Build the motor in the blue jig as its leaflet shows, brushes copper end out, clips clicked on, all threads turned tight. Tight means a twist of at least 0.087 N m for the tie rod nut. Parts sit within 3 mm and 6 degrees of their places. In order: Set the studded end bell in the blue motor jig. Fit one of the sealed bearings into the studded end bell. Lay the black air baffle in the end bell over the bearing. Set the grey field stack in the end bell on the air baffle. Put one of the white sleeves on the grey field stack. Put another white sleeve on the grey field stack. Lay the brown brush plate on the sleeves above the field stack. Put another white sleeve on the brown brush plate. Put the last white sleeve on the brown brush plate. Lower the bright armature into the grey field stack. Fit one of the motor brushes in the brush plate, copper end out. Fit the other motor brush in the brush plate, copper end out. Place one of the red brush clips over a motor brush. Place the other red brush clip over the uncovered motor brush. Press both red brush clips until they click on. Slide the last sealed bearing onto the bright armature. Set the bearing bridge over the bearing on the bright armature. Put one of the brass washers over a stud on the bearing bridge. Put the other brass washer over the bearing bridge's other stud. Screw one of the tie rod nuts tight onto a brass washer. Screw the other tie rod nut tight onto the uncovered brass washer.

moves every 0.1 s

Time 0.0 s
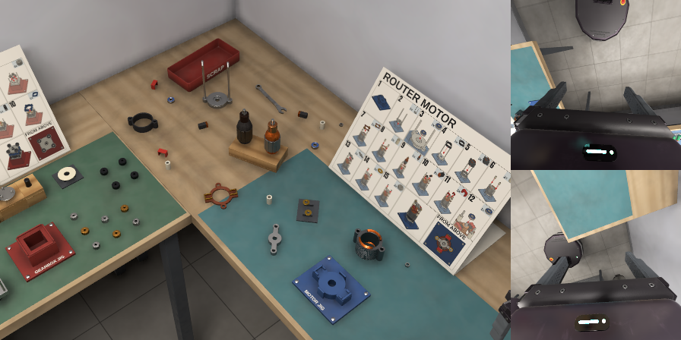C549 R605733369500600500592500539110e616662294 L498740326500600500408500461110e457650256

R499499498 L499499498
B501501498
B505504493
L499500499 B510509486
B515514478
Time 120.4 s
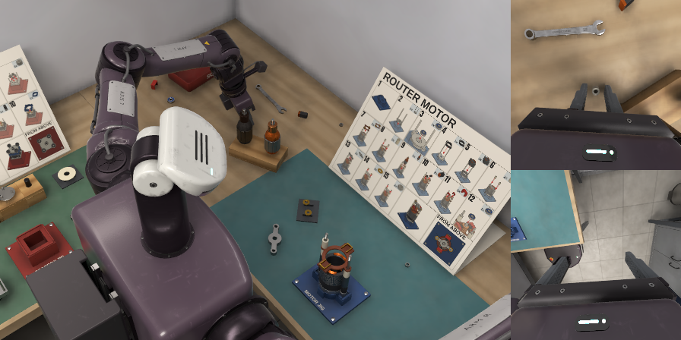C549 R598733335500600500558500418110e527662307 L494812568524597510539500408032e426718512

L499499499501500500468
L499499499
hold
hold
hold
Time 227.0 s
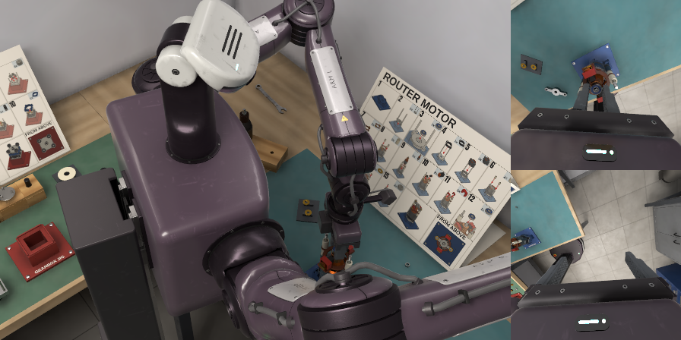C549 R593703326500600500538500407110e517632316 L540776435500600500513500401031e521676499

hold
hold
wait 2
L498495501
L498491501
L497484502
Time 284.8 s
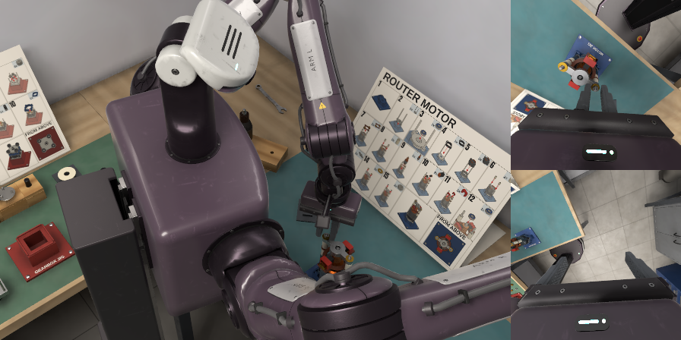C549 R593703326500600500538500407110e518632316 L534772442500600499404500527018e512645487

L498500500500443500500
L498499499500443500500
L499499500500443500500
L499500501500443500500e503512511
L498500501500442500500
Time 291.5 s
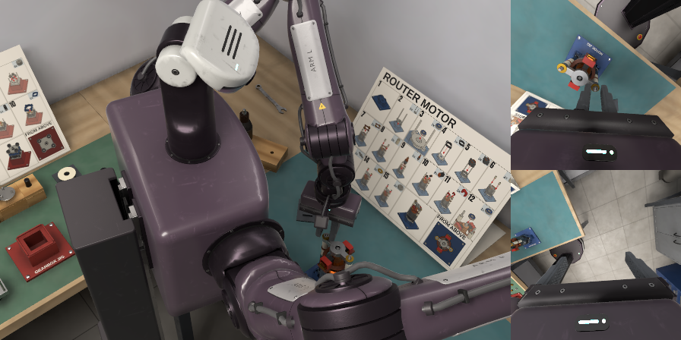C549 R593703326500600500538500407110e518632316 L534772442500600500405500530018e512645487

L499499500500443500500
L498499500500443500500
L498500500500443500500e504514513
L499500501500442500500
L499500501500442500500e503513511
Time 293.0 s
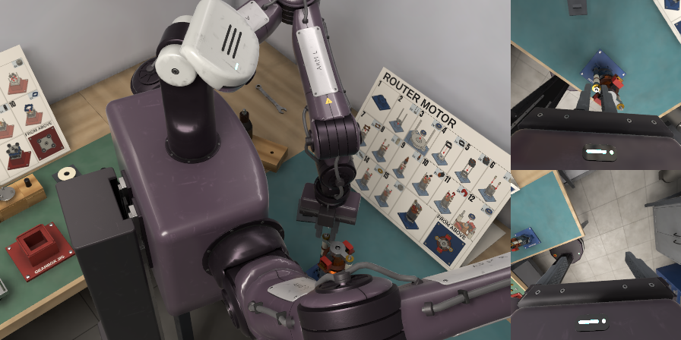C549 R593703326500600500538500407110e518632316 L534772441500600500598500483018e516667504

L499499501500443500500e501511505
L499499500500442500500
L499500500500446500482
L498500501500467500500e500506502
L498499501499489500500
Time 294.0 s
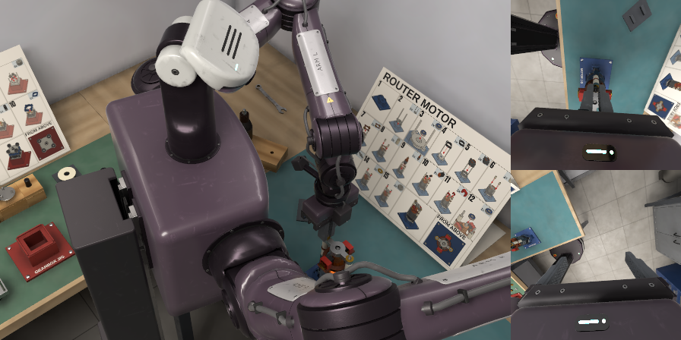C549 R593703326500600500538500407110e517632316 L534772442500600499582500557009e516673507

L499500500500543500500e501491495
L498500500500552500500
L498500500500553499500
L498500500500554499500e500488493
L498500500500554500500
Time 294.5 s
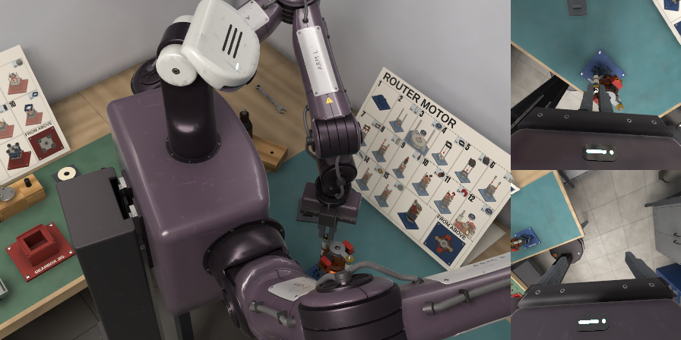C549 R593703326500600500538500407110e518632316 L534772442500600500593500463009e515667504

L497500500500553500500
L497500500500554500500e500487492
L497500500500554500500
L497500500500554500500
L497500501500554500500e499488491
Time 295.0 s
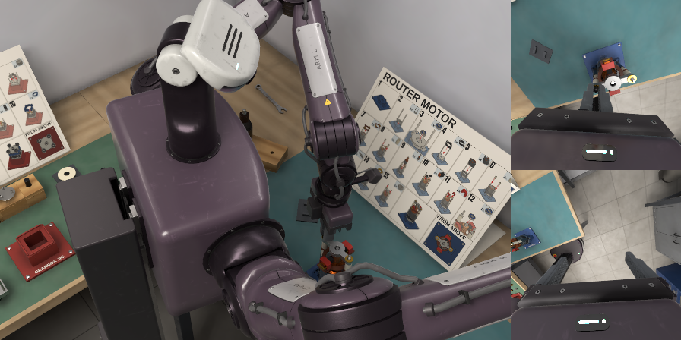C549 R593703326500600500538500407110e517632316 L534772441500600500527500404009e515660500

L497500501500554500500
L497500501500553500500
L497499501500554500500e499487489
L497499501500554500500
L497499501500554500500
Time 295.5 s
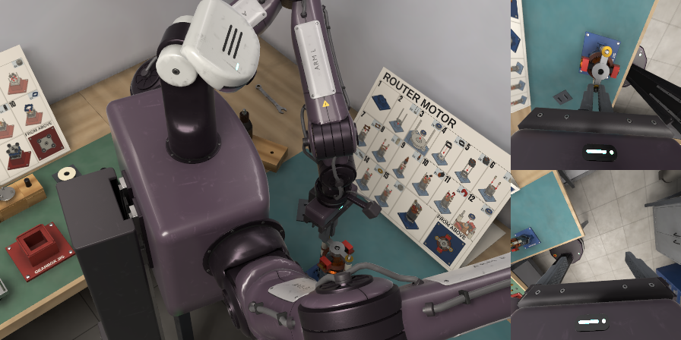C549 R593703326500600500538500407110e517632316 L534772441500600499432500427009e514653495

L497499501500553500500e498487488
L498499502500554500500
L498499502500554499500
L498499502500554499500e497488485
L498499502501554500500
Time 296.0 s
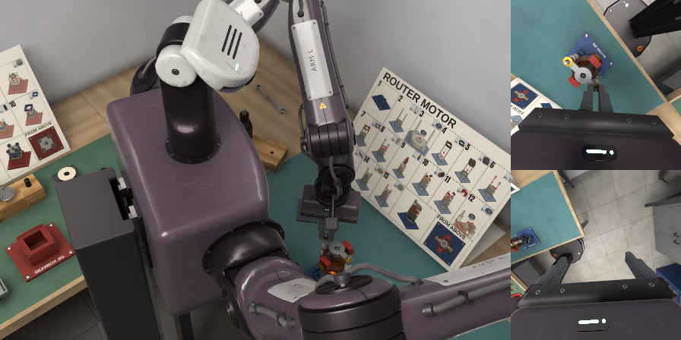C549 R593703326500600500538500407110e517632316 L534772441500600499405500530009e512646488

L498499502501554500500
L498499502500554499500
L498499501500551499500
L498499501501532500500
L498499501501511500500
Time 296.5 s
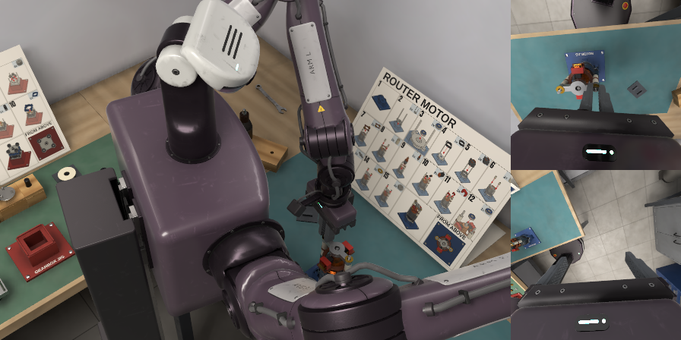C549 R593703326500600500538500407110e517632316 L534772441500600500454500589011e511642482

L498499501500502500500
hold
hold
L498499501500500500510
L498499501500500500508
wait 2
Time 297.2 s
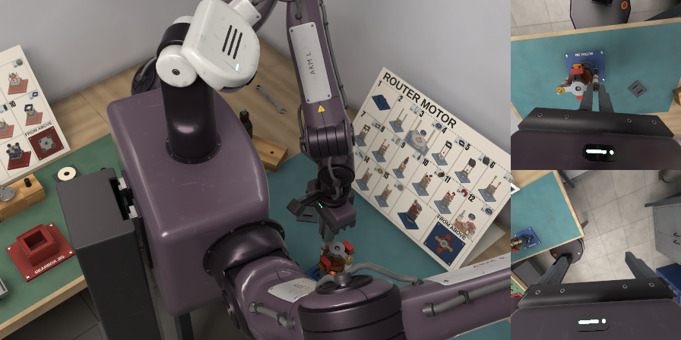C549 R593703326500600500538500407110e517632316 L534772441500600500454500589010e511642481

hold
hold
hold
hold
L499496500e497496497
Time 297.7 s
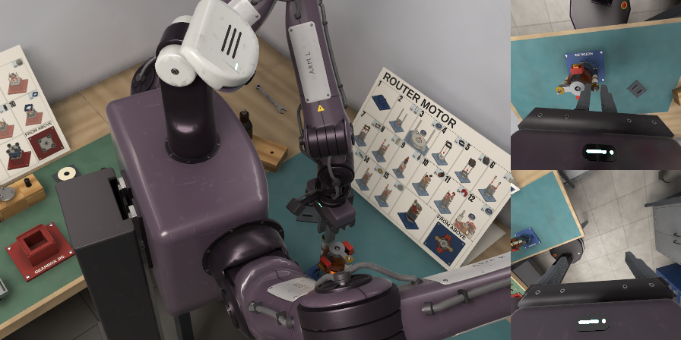C549 R593703326500600500538500407110e518632316 L534772441500600500454500589018e511641481

L499491501
L498486505499497501500
L498484512498493503500
L497490527496485506500
L497497541493478509500e485516555
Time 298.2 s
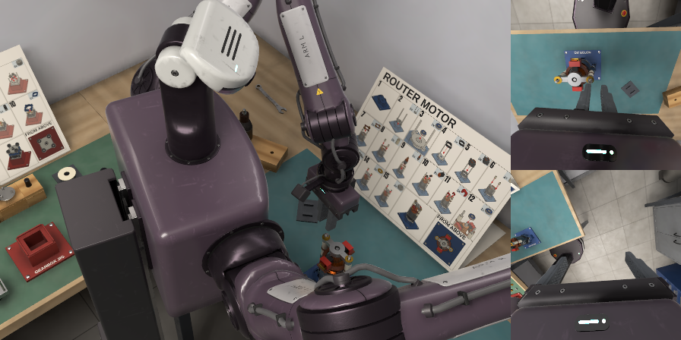C549 R593703326500600500538500407110e517632316 L534766447495600496444500583018e505638489

L498504551490472510500e479536576
L498509556489469510510e468548580
L497510558488468509500e458554571
L498510557488468506500e450555558
L500510555490468504500e447552544
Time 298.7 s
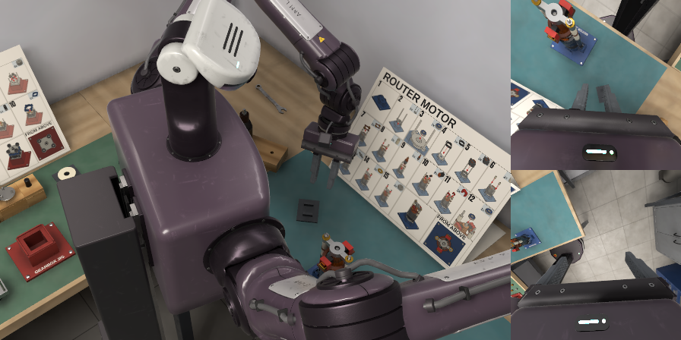C549 R593703327500600500538500407110e517632316 L534770477488594469408501538028e484663528

L501510555491468503500e450549530
L504509556492467501500e455542518
L507510556494467500500e461529511
L510510556497467499500
L512510555499467499500
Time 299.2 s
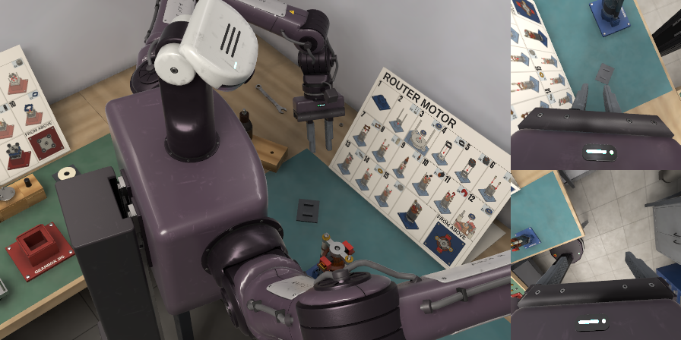C549 R593703326500600500538500407110e518632316 L537776508511589455403500476028e460683538

L513509554501467500500e487512500
L515509553503468501500e495510500
L517510552504468503500
L519510552504468504500
L521510551505468505500
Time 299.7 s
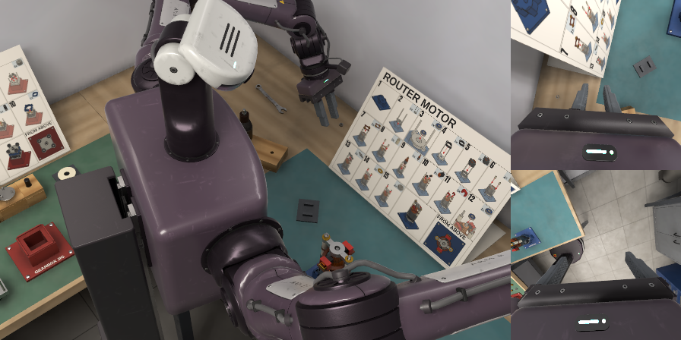C549 R593703326500600500538500407110e518632316 L545781535529591471430499428028e458687539

L521513548505470506500
L519521541504474507500
L516531535503477507500
L513538527503482505500
L510540520502487504500
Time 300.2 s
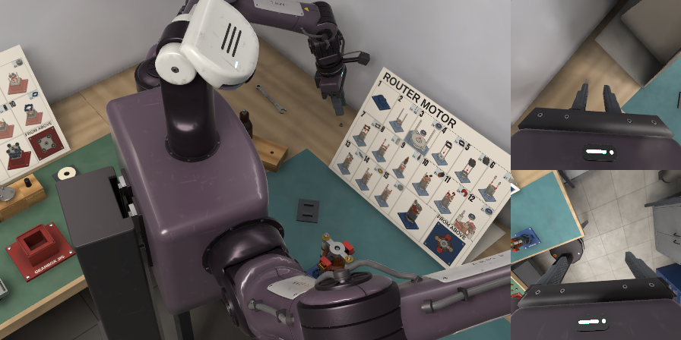C549 R593703326500600500538500407110e518632316 L557796560527596493477499403028e477694536

L506532513501491503500
L504521507501494502500
L502509502
hold
hold
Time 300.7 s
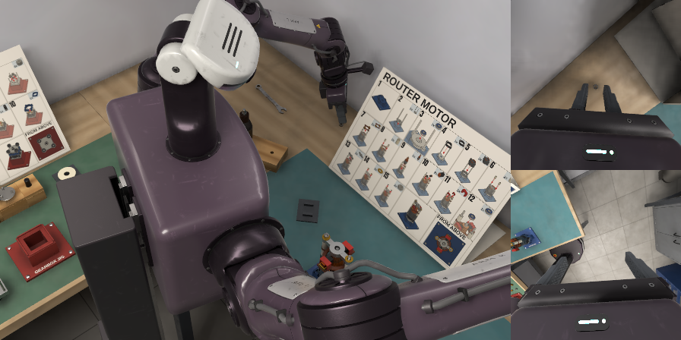C549 R593703326500600500538500407110e517632316 L559807565524597496487499401028e485700532

hold
hold
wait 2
L499499499
hold
L499499499
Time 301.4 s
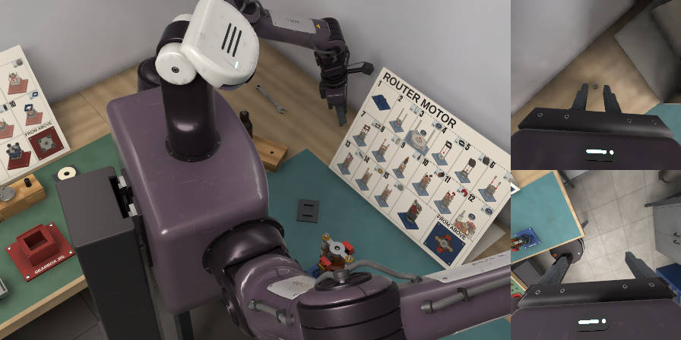C549 R593703326500600500538500407110e517632316 L559807564524597496487500401028e486700532

hold
hold
L499503499500496500500
L499507499500493500500
L499511500501491500500
L500512500501491499500
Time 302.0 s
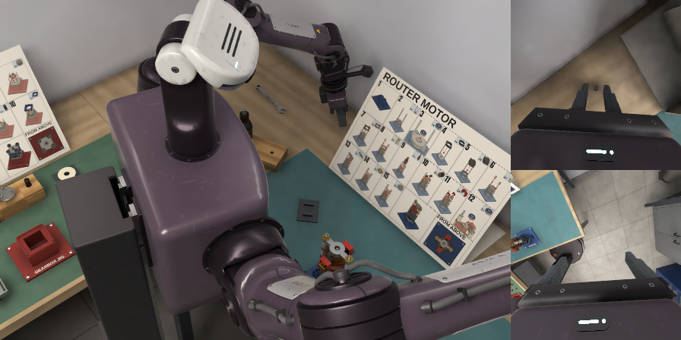C549 R593703326500600500538500407110e517632316 L559811565524597500498500400028e486702532

L500511499500494499500
L500507499500497500500
L499503499
hold
L498499500500500500472
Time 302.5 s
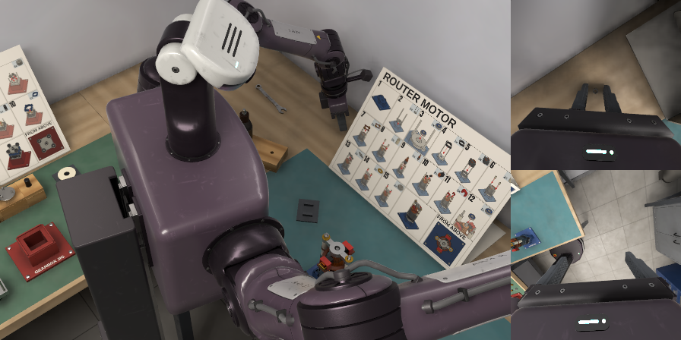C549 R593703326500600500538500407110e517632316 L559814564524597501502500400028e487705531

hold
hold
L499499499
hold
hold
hold
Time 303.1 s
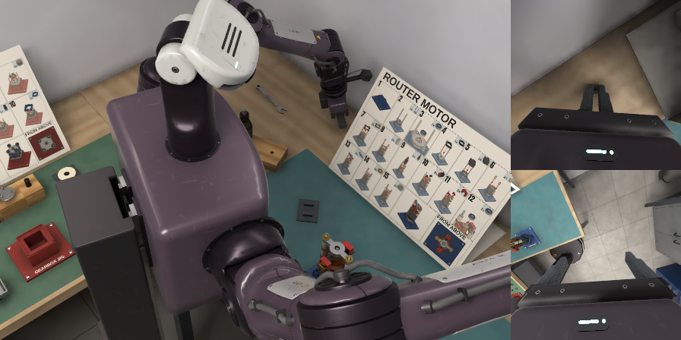C549 R593703326500600500538500407110e517632316 L559814564524597501502500400009e487705531

hold
L499493499
L498486498
L497476495
L495467490500499500500
L493457485
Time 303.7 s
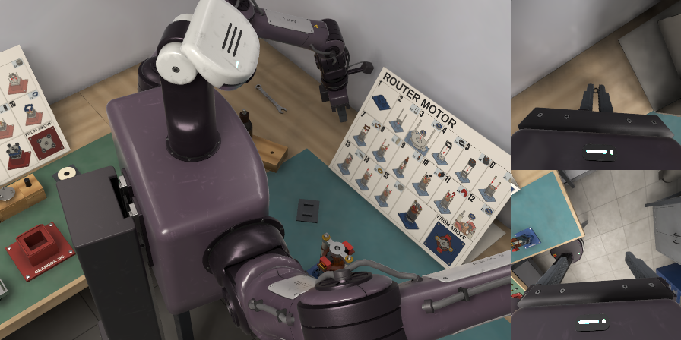C549 R593703326500600500538500407110e517632316 L559804562524597501503500400009e481699534

L492452479500499500500
L490453474499498500500
Re503500502 L488458469499497500500e477481505
L487469461500497500500
L485479453500497501500
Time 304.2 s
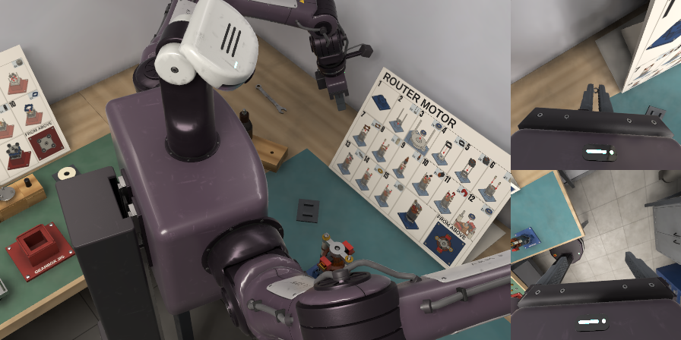C549 R593703326500600500538500407110e517632316 L553781547525597502507501400009e466688538

L483487448499496501500
L484490446499496500500
L485493445500496500500
L486493445500496500500
L487493444499496500500
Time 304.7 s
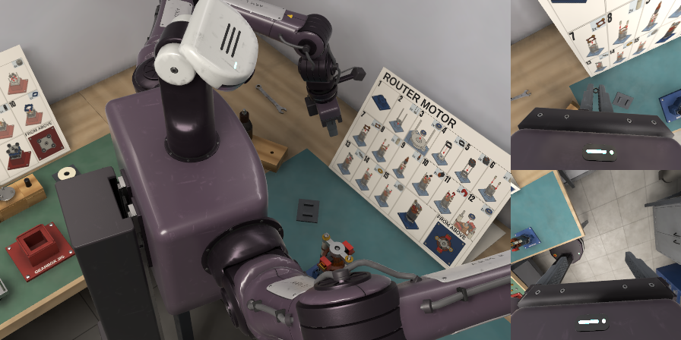C549 R593703326500600500538500407110e518632316 L544776518524597504515501401009e461688539

L489492444499495500500e520494498
L491492444500495501500
L493492444500496501500
L494492444499496500500
L496492443499496500500e549487485
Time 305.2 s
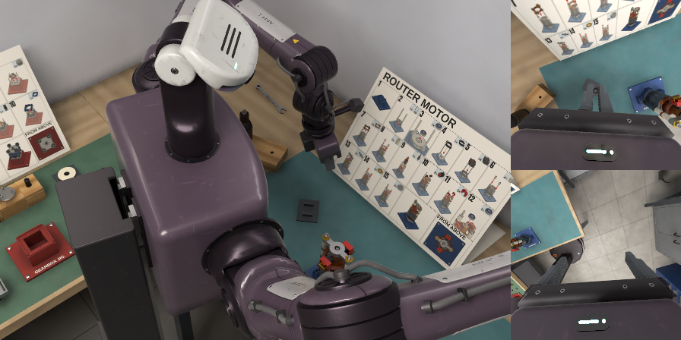C549 R593703326500600500538500407110e518632316 L540772490524597506522500402009e477685536

L497492443500495500500e559476475
L499492443500495500500e561470465
L500492444500496500500e557469457
L501492444500496500500e552470449
L502493444499495500500e545476446
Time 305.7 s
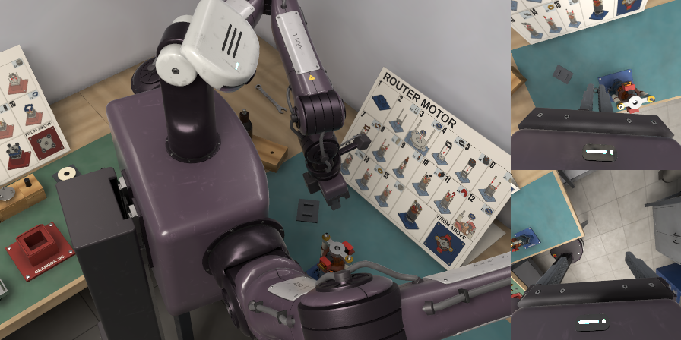C549 R593703326500600500538500407110e518632316 L540768459523597508530501405009e508670515

L502495445499495500500e538482442
L503498447499496500500e531486443
L503501452500497500500e525496449
L502503465500498500500e517504464
L500503478499498500500e509504479
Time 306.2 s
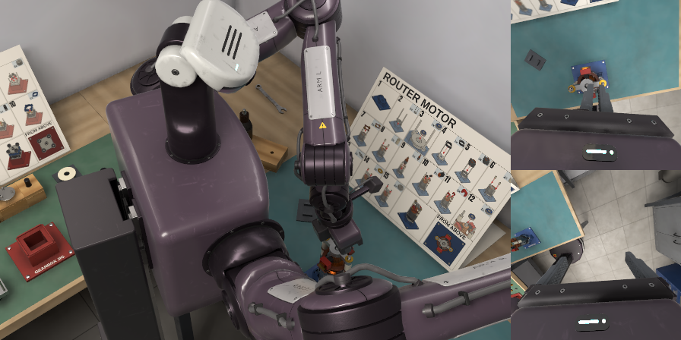C549 R593703326500600500538500407110e517632316 L542767429522597510537501407009e523664486

L500501491e504502491
hold
hold
hold
hold
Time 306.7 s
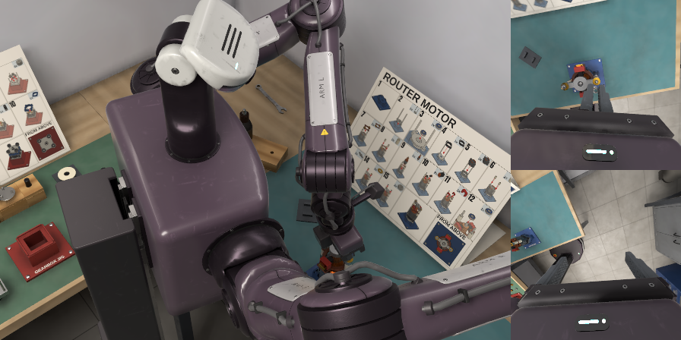C549 R593703326500600500538500407110e517632316 L542767426522597509538500408009e524665484

hold
L503500502
L507501504
L507502505
L505503503500500499500
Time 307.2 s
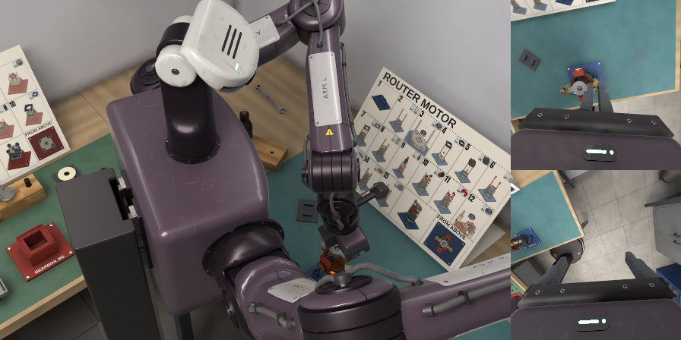C549 R593703326500600500538500407110e517632316 L545768427522597509538500408009e524665485

hold
hold
hold
L498499501
hold
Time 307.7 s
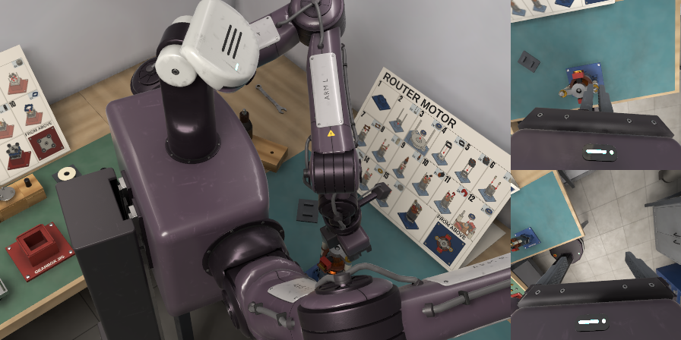C549 R593703326500600500538500407110e517632316 L545768427523597509538500408009e524666485

hold
L498500502500500501500
hold
hold
L499499500
hold
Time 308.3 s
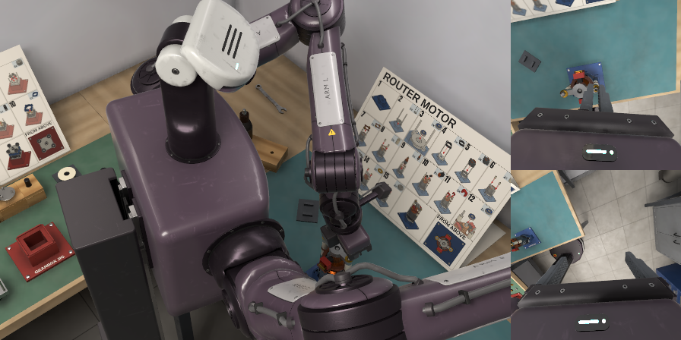C549 R593703326500600500538500407110e517632316 L545769428522597510538500408009e524666485

hold
hold
L498499502
hold
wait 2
L498501500
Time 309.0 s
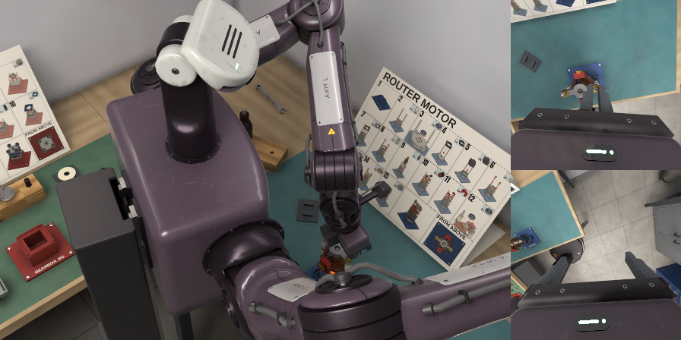C549 R593703326500600500538500407110e517632316 L545768428522597509538500408009e524665485

L498503500
L499504500
L499504501
L498505501
L498505501500500499500
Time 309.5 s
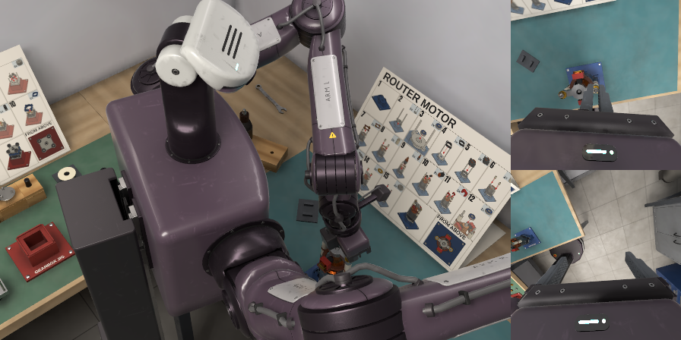C549 R593703326500600500538500407110e517632316 L545771428522597509538500408009e525667485

L498503501
L498499501
hold
hold
hold
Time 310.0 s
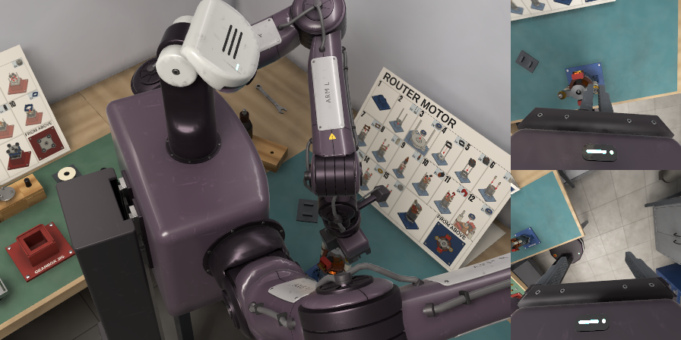C549 R593703326500600500538500407110e517632316 L545771428523597509538500408009e525667485

hold
hold
L498499501500500500510
L498499501500500500509
hold
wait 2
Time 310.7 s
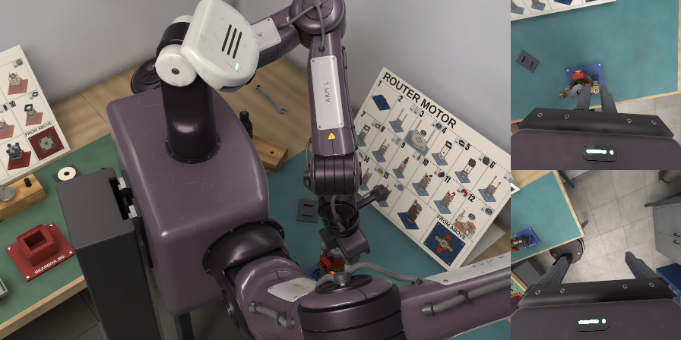C549 R593703326500600500538500407110e517632316 L545771428523597509538500408018e525667485

hold
hold
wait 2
L498500501499494501500
L498500501499487502500
L499500501499476502500e502496489
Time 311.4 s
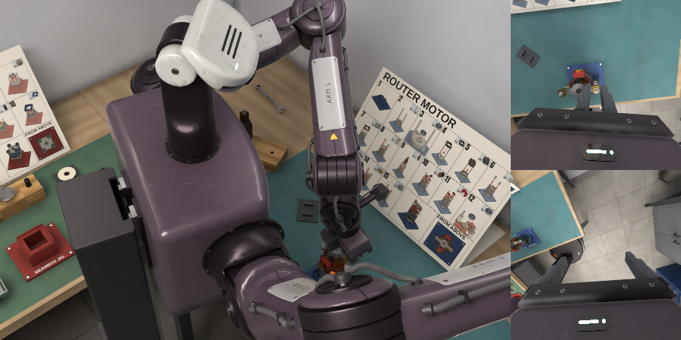C549 R593703326500600500538500407110e517632316 L545771428521597510544500410018e525668485

L498500500498467503500e502493486
L498499499496461503500e501494489
L498499500496458503500
L498500501496458502500e501502499
L498500501495458501500e499500503
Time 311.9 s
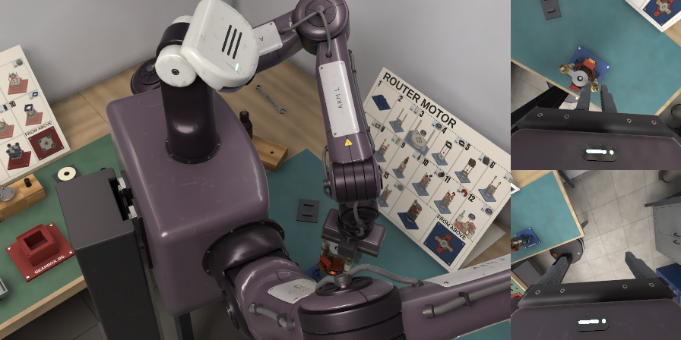C549 R593703326500600500538500407110e517632316 L545771427506599514591500458018e526666481

L498499501495457500500
L497500501495457500500
L498500500495457499500e499510514
L498500500495458498500e496499512
L498500500495460498500
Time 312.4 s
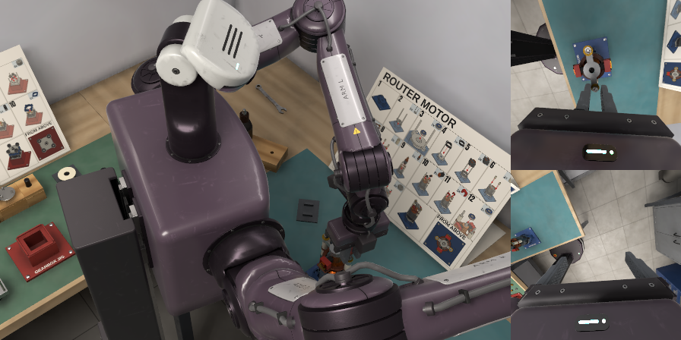C549 R593703326500600500538500407110e517632316 L545771428498600505589499545018e525669487

L498499500496464498500
L498499500497473498500
L498499501499482498482e499503504
L498500501500491499500
hold
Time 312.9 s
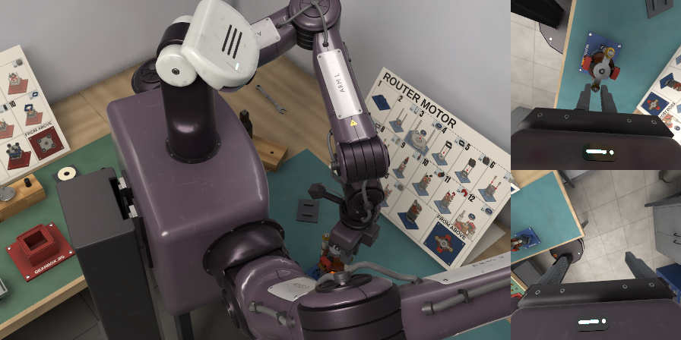C549 R593703326500600500538500407110e517632316 L545771428500600500561500579018e524673492

hold
hold
hold
hold
hold
L499499501500523500500
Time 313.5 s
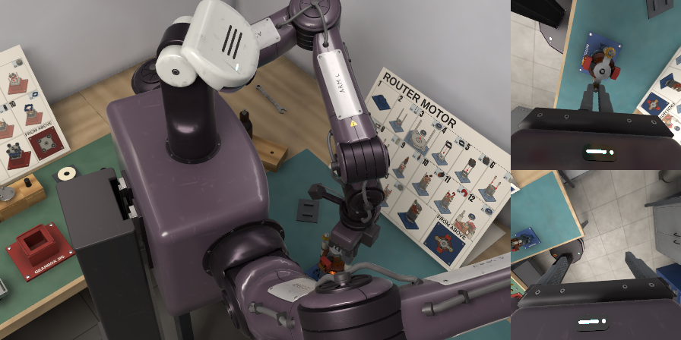C549 R593703326500600500538500407110e517632316 L545771427500600500565500576009e524673492

L499500501500546500500e499487495
L499500500500553500500
L498499500500554500500
L498499500500555500500e498485491
L498500500500555500500
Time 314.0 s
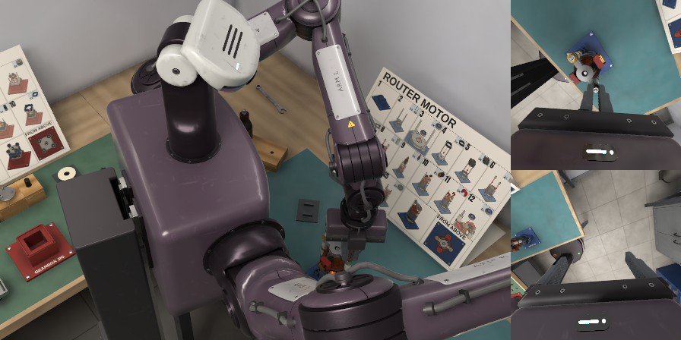C549 R593703326500600500538500407110e517632316 L545771427500600500599500484009e523665489

L498500500500554500500
L498500500500554500500e498486489
L497500500500555500500
L497499500500555500500e496483487
L497500501500554500500
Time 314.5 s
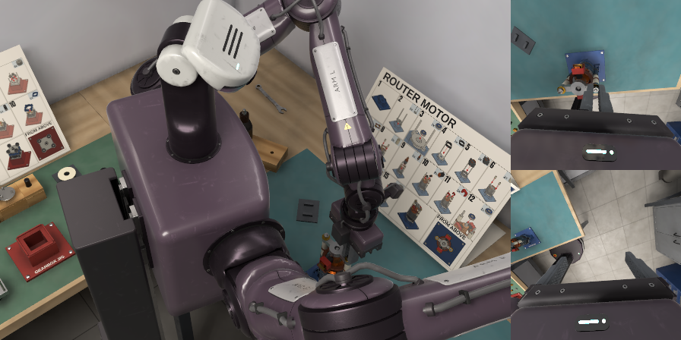C549 R593703326500600500538500407110e517632316 L545771427500600500537500407009e521657483

L497500501500554500500
L497500501500555500500e496486486
L497500501500555500500
L497500501500554500500
L497500501500554500500
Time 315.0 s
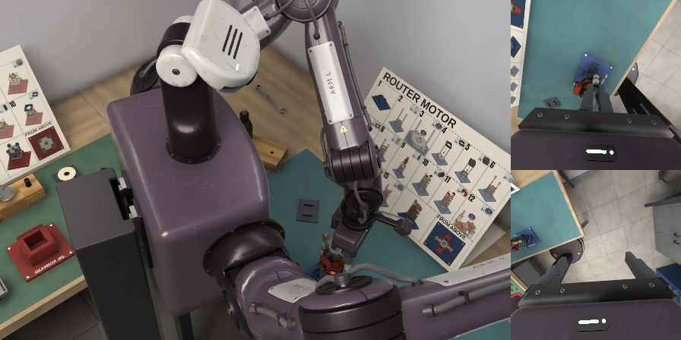C549 R593703326500600500538500407110e517632316 L545771427500600500439500421009e518649476

L497500502500554500500e497493489
L498500502500555500500e499497493
L498500502501555500500e501500497
L498500502501550500500e503505503
L498500502500531500500
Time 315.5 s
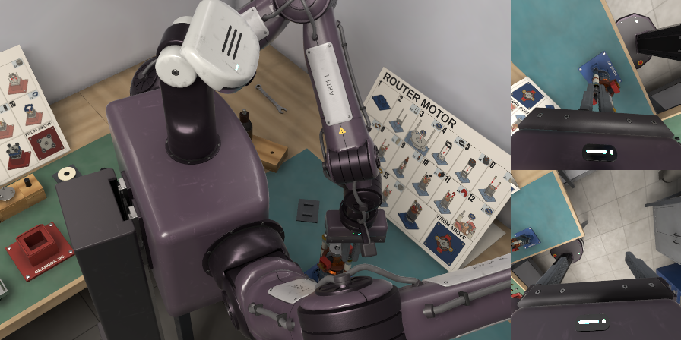C549 R593703326500600500538500407110e517632316 L545771427500600500400500506009e517647474

L498500502500511500500
hold
hold
L498500502500499500510
L498500502500499500509
hold
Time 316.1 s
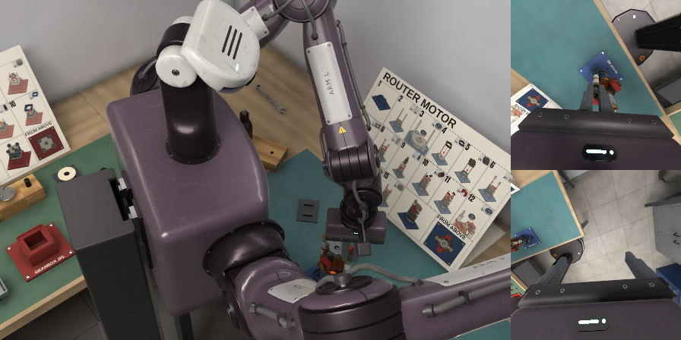C549 R593703326500600500538500407110e517632316 L545771427500600500401500510015e517647474

hold
hold
hold
L499499500500487500500
L499499500500465500500
